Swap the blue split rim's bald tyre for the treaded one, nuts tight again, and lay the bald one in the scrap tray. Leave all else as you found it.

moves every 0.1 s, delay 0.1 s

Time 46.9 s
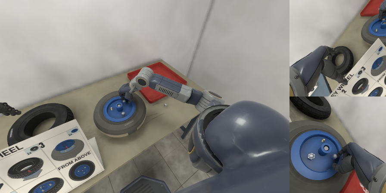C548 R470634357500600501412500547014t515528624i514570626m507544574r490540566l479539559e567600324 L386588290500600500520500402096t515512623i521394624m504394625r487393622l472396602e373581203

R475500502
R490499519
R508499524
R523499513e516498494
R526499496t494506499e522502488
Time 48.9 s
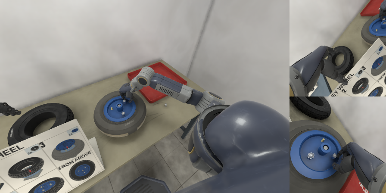C548 R471634358500600500411500546011t516529624i515568626m507544574r490540566l479539559e568601324 L386588291500600500520500402096t515512623i521394624m504394625r487393622l472396602e373581204

R478500485
R475500501t501501500i502492499
R489499518i501497499
R508499524t502503500i500499500
R523499513t499504499e516498494
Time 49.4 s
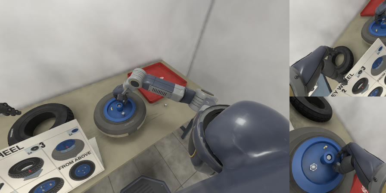C548 R463635356500600500411500546017t514523625i515568626m507544574r490540566l479539559e560600328 L386588290500600500520500402096t515512623i521394624m504394625r487393622l472396602e373581204

R526499496t496507499i499501500e522502489
R511499479t499502500e512505491
R495500474t498499500e499505498
R485500482t500498500
R485500495i502492499
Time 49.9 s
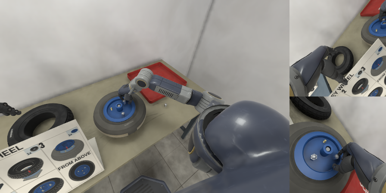C548 R469634354499600501412499547018t515527625i514575626m507544574r490540566l479539559e566601324 L386588290500600500520500402096t515512623i521394624m504394625r487393622l472396602e373581203

R495499508
R504501513i500499500
R505500509
hold
R501499499
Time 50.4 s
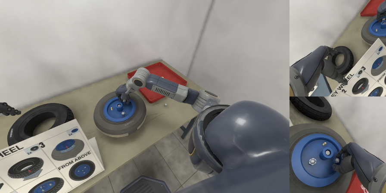C548 R466635357500600500411500546015t515526624i515568625m507544574r490540566l479539559e564600326 L386588290500600500520500402096t515512623i521394624m504394625r487393622l472396602e373581203

hold
hold
hold
hold
R501500499500519500500t500505500i500495500
R501500499500535500500
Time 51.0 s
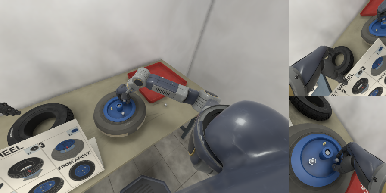C548 R467634357500600500411500546015t515526624i515568625m507544574r490540566l479539559e564600326 L386588290500600500520500402096t515512623i521394624m504394625r487393622l472396602e373581204

R500499499500526501500i500495500
Rt500504500i501494500
Rt500504500i501495500
Rt500504500i501494500
Rt500500499i500497499
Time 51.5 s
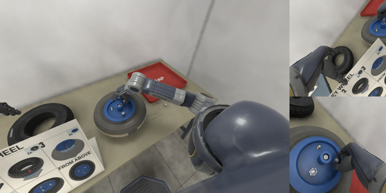C548 R467634357499600500432500573006t515531624i515562626m507544574r490540566l479539559e561603326 L386588290500600500520500402096t515512623i521394624m504394625r487393622l472396602e373581204

Rt500505499i501493498m500500499r500500499
Rt501509497i502489496m500500497r500500497l500500498
R501499499t501512496i502486495l501500497
R501498499m500500497r500500497
R501496499m500500497r500500497l501501497
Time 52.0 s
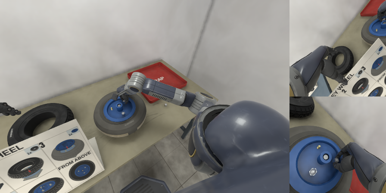C548 R467635357500600500432500573004t515533624i516560626m507544572r490540565l479539558e561603326 L386588290500600500520500402096t515512623i521394624m504394625r487393622l472396602e373581204

R501496499m500500497r500500497
R501495499t501512497m500500497r500500497l500500498
R501492499m500500497r500500497l500500498e499492505
R501488499
R501482499m500500497r500501497l500501498
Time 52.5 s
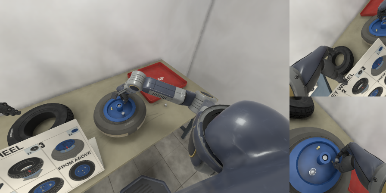C548 R467632357500600500432500573004t515533624i516559625m507544568r491540560l479540554e561602327 L386588290500600500520500402096t515512623i521394624m504394625r487393622l472396602e373581203

R500477499
R500484499m500500497l500501498
R500494499m500501498r499501499
R501499499
hold
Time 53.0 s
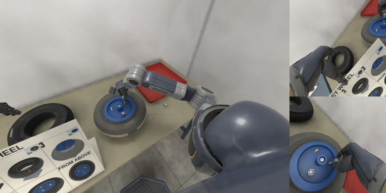C548 R466625357500600500432500573004t515533624i516559625m507544564r490541557l479541551e559598329 L386588290500600500520500402096t515512623i521394624m504394625r487393622l472396602e373581204

Rm500500499r500502499l500501500
hold
R512497500500499500500
R532492502500497500500
R548491503500495500500e540500479
R555495503500494500500e544501472
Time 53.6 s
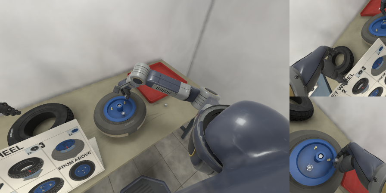C548 R473623357500600500430500572004t515533624i516560625m507545563r490543556l478542551e565598327 L386588290500600500520500402096t515512623i521394624m504394625r487393622l472396602e374581203

R556499503500493500500e541504467
R555500503500493500500e536505465
R555499503500493500500e531503465
R555499503500493500500e527502465
R554503503500494499500
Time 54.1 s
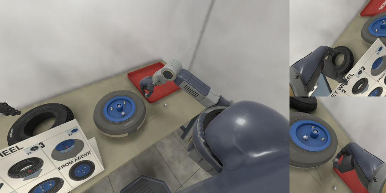C548 R502622359499600500422499562004t515533624i516559625m507545563r490543556l478542551e586600308 L386588291500600500520500402096t515512623i521394624m504394625r487393622l472396602e373581204

R553509503499494499500
R544521502499495500500
R529537501500496500500
R514548501e494520478
R505553500e491519482
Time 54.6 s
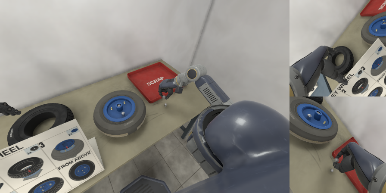C548 R526629361499600500417499555004t515533624i516559625m507545563r490543556l478542551e593606290 L385588291500600500520500402096t515512623i521394624m504394625r487393622l472396602e373581204

R501554499e488521484
R500554499e486521486
R500544499e488516489
R500528499
R501513499
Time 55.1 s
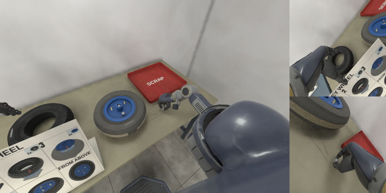C548 R528658361500600500416500554004t515533624i516559625m507545563r490543556l478542551e587617282 L385588291500600500520500402096t515512623i521394624m504394625r487393622l472396602e373581204

R501504499
hold
R500499499
hold
Rt500506498i501494498
Rt500501500i500499500
Rt500498500i500501500
Rt500497500i500503500
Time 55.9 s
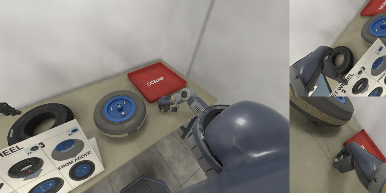C548 R528664361500600500416500554005t515532624i516560625m507545563r490543556l478542551e586618281 L385588291500600500520500402096t515512623i521394624m504394625r487393622l472396602e373581204

Rt500496500i499504500
Rt500492500i499509500m500500502r500499502l500499501
Rt500494500m500497504r500500504l500500503
Ri500505500m500499507r500499503l500499504
Rr500498506l501497504
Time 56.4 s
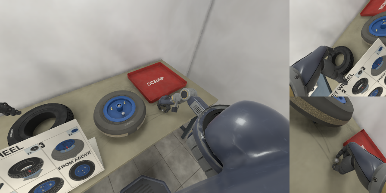C548 R528664361500600500416500554017t515525624i515568626m507544564r490542558l478541552e586618281 L385588291500600500520500402096t515512623i521394624m504394625r487393622l472396602e373581204

Rm499500506r500498505l501498505
R501494499m499500502r500500504
R501484499m500500502r500500502
R500470499m500500502r500500502l500500502
R500457499
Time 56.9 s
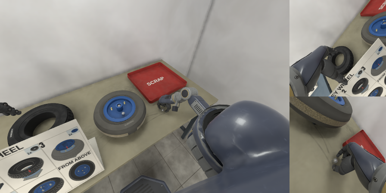C548 R528661361500600500416500554018t515523624i515570626m506543571r490541564l479539558e586617281 L385588291500600500520500402096t515512623i521394624m504394625r487393622l472396602e373581204

R500450499m500500502e514479516
R500448499m500501502
R497449498500498500500
R491450495500495500500
R482460492500490500500e504478525
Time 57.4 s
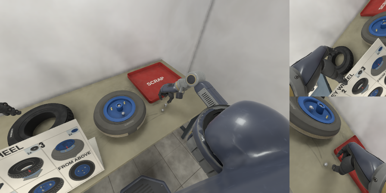C548 R527635361500600500415500553018t515523624i515570626m506543574r490541566l478539560e593607289 L385588291500600500520500402096t515512623i521394624m504394625r487393622l472396602e373581204

R473477488500485500500e498484525
R469491486499483500500e493492523
R467497486500482500500e490496522
R467499486500482501500e488497522
R467500485500482501500
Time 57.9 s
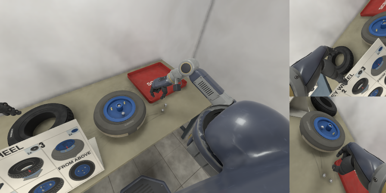C548 R513623355500600500404500529018t515523624i515570626m506544574r490541566l478539560e591600302 L385588291500600500520500402096t515512623i521394624m504394625r487393622l472396602e373581204

R468500485500483500500
R468499485500483500500
R467499486500482500500
R467499486500482500500e479494525
R468500486500483501500e477492524
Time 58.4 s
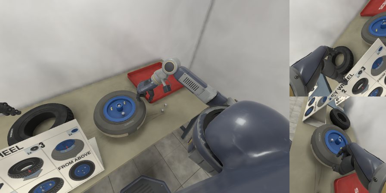C548 R495623348500600500400500495018t515523624i515570626m506544574r490541566l478539560e582599314 L386588291500600500520500402096t515512623i521394624m504394625r487393622l472396602e373581204

R468500485500483501500
R468499485500482500500
R467499485500482500500
R468504486500483501500
R470512486500484501500
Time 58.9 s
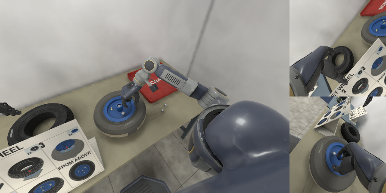C548 R477623340500600500407500462018t515523624i515570626m506544574r490541566l478539560e568595327 L386588291500600500520500402096t515512623i521394624m504394625r487393622l472396602e373581204

R478513489500488500500e477500510
R490506494500494500500
hold
hold
hold
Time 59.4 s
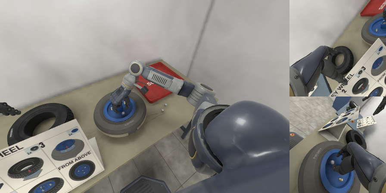C548 R467627336500600500416500446018t515523624i515570626m506544574r490541566l478539560e558595331 L386588290500600500520500402096t515512623i521394624m504394625r487393622l472396602e373581204

hold
hold
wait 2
R500508501t500504500i500495499
R499516503t501514497i502485496m500500498r500500498l501500498
R498518504t501506499i501493499m500500499r500499500l500500499
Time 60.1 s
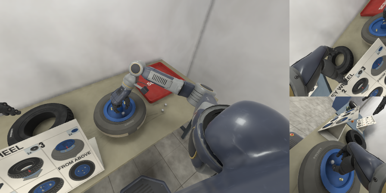C548 R467628336500600500416500446018t515524624i515570626m506544574r490541566l478539560e558596331 L386588290500600500520500402096t515512623i521394624m504394625r487393622l472396602e373581204

R498517504t500498501i500503501m500500501l501500500
R498512505m500500501l500500501
R498504506i499506501r500500501
R504500507t500498500
R511499505
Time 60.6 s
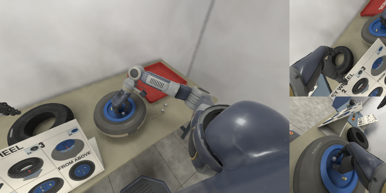C548 R466636339500600500416500446014t515526625i516567626m507544574r490540566l479539559e556599330 L386588290500600500520500402096t515512623i521394624m504394625r487393622l472396602e373581204

R517499493e515501494
R516499479e517504491
R501500473i501496500e504504495
R485500481i501492499e488501504
R478500500t501500500i500497499e479496510
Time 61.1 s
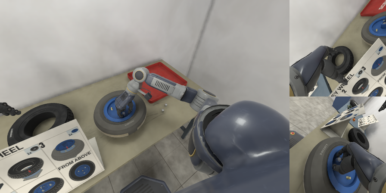C548 R470636334500600500415500447016t514526624i515570626m507544574r490540566l479539560e562601327 L386588290500600500520500402096t515512623i521394624m504394625r487393622l472396602e373581203

R482500518i500501500e480493511
R500499524i500502500
R517499517t496505499
R524499498
R519499479t500501500
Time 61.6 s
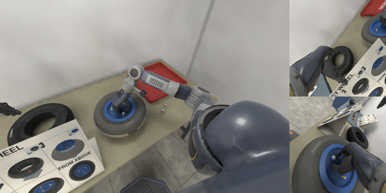C548 R467636340500600500416500446015t515525624i515567625m507544574r490540566l479539560e558599329 L386588290500600499520499402096t515512623i521394624m504394625r487393622l472396602e374581203

R502500473
R485499482i501493499e489499505
R477500500i500498500e480493512
R482500518
R500500524
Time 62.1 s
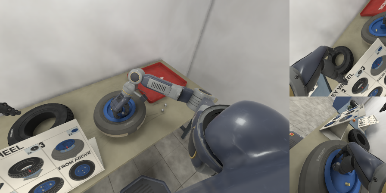C548 R465636333500600500416500446016t518524625i515567625m507544574r490540566l479539560e557600329 L386588291500600500520500402096t515512623i521394624m504394625r487393622l472396602e373581204

R517500517t495505499
R524499498
R519498480e518505490
R501499474e505502497
R484500482i501493499
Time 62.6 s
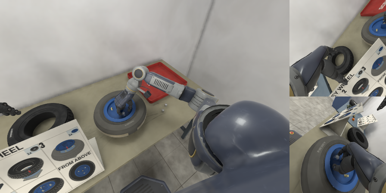C548 R471635336500600500416499446017t514526624i514573626m507544574r490540566l479539560e562601327 L386588290500600500520499402096t515512623i521394624m504394625r487393622l472396602e373581203

R478500501t501499500i500498500
R483500518
R500499524t497502500i500501500
R516499517
R524499498e519502492
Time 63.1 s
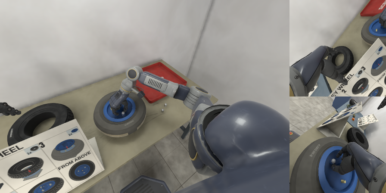C548 R464635338500600500416500446017t516523625i515567625m507543574r490540566l479539560e555599330 L386588291500600500520500402096t515512623i521394624m504394625r487393622l472396602e373581204

R519499479e519504490
R502500473
R485500482i501493499
R477500501i500498500
R482500518
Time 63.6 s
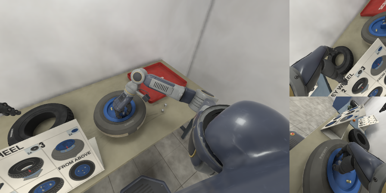C548 R467635333500600500416500446014t514526624i515567625m507543574r490540566l479539560e559601328 L386588290500600500520500402096t515512623i521394624m504394625r487393622l472396602e373581204

R500499524i500501500
R517499517t496505499e510497498
R524499498e520501492
R519499480e519506490
R502500473i501497500e504505496
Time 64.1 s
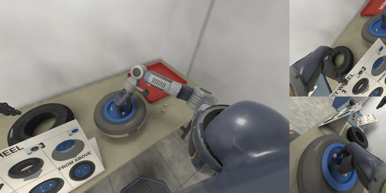C548 R469636340500600500415500447015t515526625i515568625m507544574r490540566l479539560e560600328 L386588290500600499520499402096t515512623i521394624m504394625r487393622l472396602e374581203

R485499481i501493500
R477500501t501499500i500498500
R482500519
R500500524i500501500
R515500519t496505499
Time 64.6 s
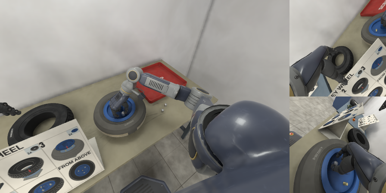C548 R464635337501600500416500446019t518521625i515567625m507544574r490540566l479539560e555599330 L386588291500600500520500402096t515512623i521394624m504394625r487393622l472396602e373581204

R516499510t499502500
R508498502t500501500
hold
hold
hold
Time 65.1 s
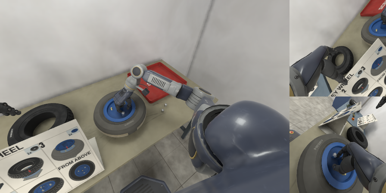C548 R468635341500600500416500446015t515526624i515568626m507544574r490540566l479539560e557600329 L386588290500600500520500402096t515512623i521394624m504394625r487393622l472396602e373581204

hold
R509500487e510501496
R513499475e516504491
R501500472e505504495
R486500481i501493499
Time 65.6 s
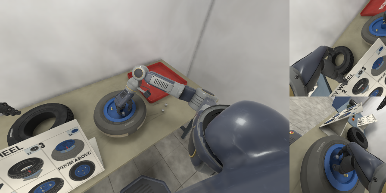C548 R471635336500600500415500447017t515526624i514573626m507544574r490540566l479539560e562600327 L386588290500600499520499402096t515512623i521394624m504394625r487393622l472396602e374581203

R478500500i500498500
R482500518i500501500
R500499524
R517499518t495505499
R524499499t499502500e520502492
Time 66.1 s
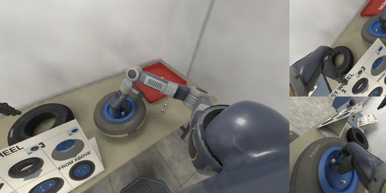C548 R463635338500600500416500446018t517523625i515567625m507544574r490540566l479539560e555599330 L386588291500600500520500402096t515512623i521394624m504394625r487393622l472396602e373582204

R519499480e519505490
R502499473e504504496
R485499481i501493499e489501504
R477500501i500498500e479496511
R482500519e480493511
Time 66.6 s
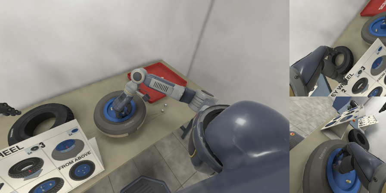C548 R467635333500600500416500446014t514526625i515567625m507544574r490540566l479539560e559601328 L386588290500600500520500402096t515512623i521394624m504394625r487393622l472396602e373581204

R500499524e494495505
R517500517t495505499e509499497
R524499498t499502499e519504491
R519498479e518507489
R502500474t501500500e504505496
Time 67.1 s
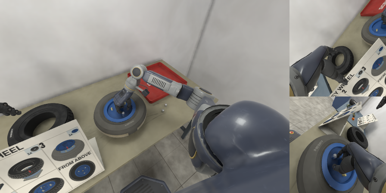C548 R469635339499600500415500447016t514526624i514570626m507544574r490540566l479539560e560600328 L386588290500600499520499402096t515512623i521394624m504394625r487393622l472396602e374581203

R485500482i501494499
R477500501
R482500519
R500499524t496501500i500501500
R517500517t494505499
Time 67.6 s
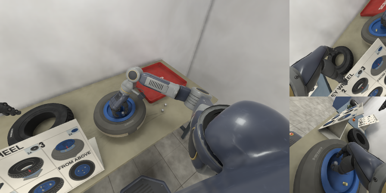C548 R464635337501600500416500446019t520521625i515567625m507544574r490540566l479539560e555600330 L386588291500600500520500402096t515512623i521394624m504394625r487393622l472396602e373581204

R524499498t498502499e520502492
R519498479t500501500e519504490
R502499473t501500500e504504496
R485500481i501493499e489501504
R477500501i500498500
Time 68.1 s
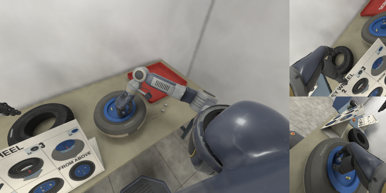C548 R470635334500600500415500447015t514526624i515570625m507544574r490540566l479539560e561601327 L386588290500600500520500402096t515512623i521394624m504394625r487393622l472396602e373581203

R482500519
R500499524
R517500517t494505499
R524499498t498502500
R519499480e519505490
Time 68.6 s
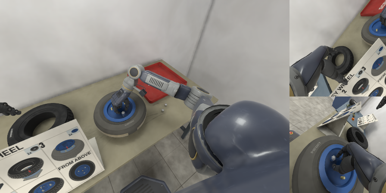C548 R467635340500600500416500446015t515525624i515568625m507544574r490540566l479539560e557599329 L386588290500600499520499402096t515512623i521394624m504394625r487393622l472396602e374581203

R502500474t501500500e505502497
R485499481i501493499
R477499500i500498500
R482500519
R500500525i500501500
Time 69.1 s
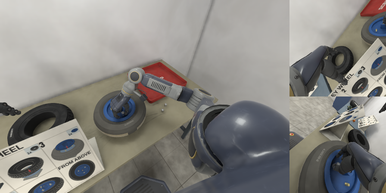C548 R465634333500600500416500446016t518525625i515567625m507544574r490540566l479539560e557600329 L386587291500600500520500402096t515512623i521394624m504394625r487393622l472396602e373581204

R517500517t494505499
R524499498t498502500e520502492
R519499479t500501500e519504490
R502499474
R485499482i501493499
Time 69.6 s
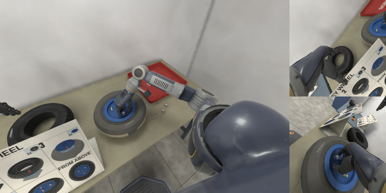C548 R470634338499600500415499447018t514526624i514574626m507544574r490540566l479539560e561600327 L386588290500600500520499402096t515512623i521394624m504394625r487393622l472396602e373581203

R477500500i500498500
R482500519
R500500524
R516500519t494505499e509496499
R516499510
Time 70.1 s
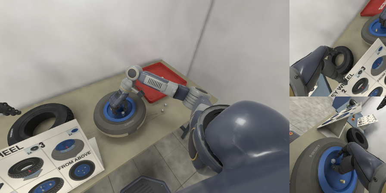C548 R464635339500600500416500446016t516524625i515568626m507543574r490540566l479539560e555600330 L386588291500600500520500402096t515512623i521394624m504394625r487393622l472396602e373581204

R508499503
hold
Rt501500500
R501499497
R508499487
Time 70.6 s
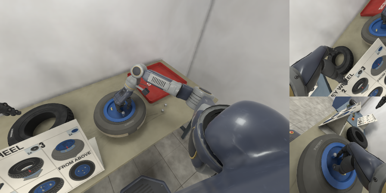C548 R468635342500600500416500446015t514526624i515568626m507543574r490540566l479539560e558599329 L386588290500600500520500402096t515512623i521394624m504394625r487393622l472396602e373581204

R512499477
R501500473
R486500481i502493499
R478500500i501498499
R482500519e481490512
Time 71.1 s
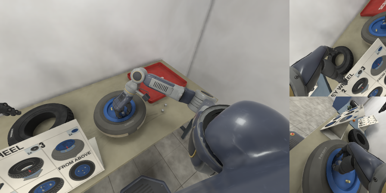C548 R467635333500600500416500446014t515526624i515568626m507543574r490540566l479539560e558602328 L386588290500600500520500402096t515512623i521394624m504394625r487393622l472396602e373581204

R500499524t496501500i499501500e496492506
R517499518t493505499e510498498
R524499498t498502500e519504491
R520499480e519507489
R508500477t501500500i501498500
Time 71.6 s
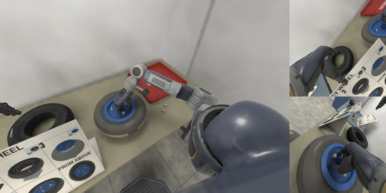C548 R469634339500600500415500447016t514526624i514570626m507544574r490540566l479539560e559600328 L386588290500600499520499402096t515512623i521394624m504394625r487393622l472396602e374581203

R495500488i501495499
R489501500i500498500
R490501509
R495500507
hold
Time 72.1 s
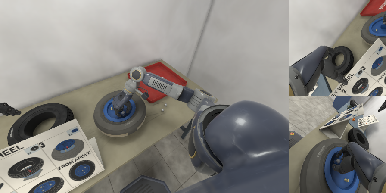C548 R468635336500600500416500446015t515526624i515568625m507543574r490540566l479539560e558601328 L386588291500600500520500402096t515512623i521394624m504394625r487393622l472396602e373581204

hold
hold
R501500500
hold
hold
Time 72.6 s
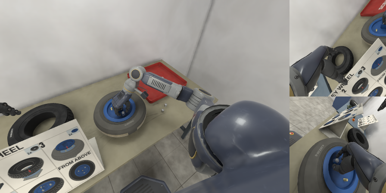C548 R467635336500600500416500446015t515526624i515568626m507543574r490540566l479539560e558601329 L386588290500600500520500402096t515512623i521394624m504394625r487393622l472396602e373581204

hold
hold
Rt500505500i500494500
hold
Ri500494500
Rt500504500i501494500
